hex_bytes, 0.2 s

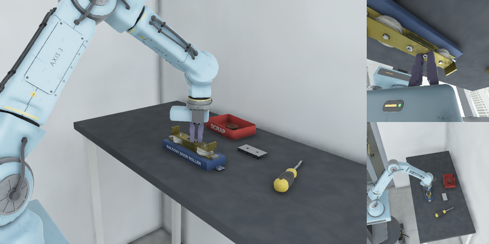R 44 350 860, -1 100 0, 99 1 -10, 9. Base. Camera 412, 0 33 94, 100 -1 0

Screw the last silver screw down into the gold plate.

7E87F08017F17FAD66E78800800800
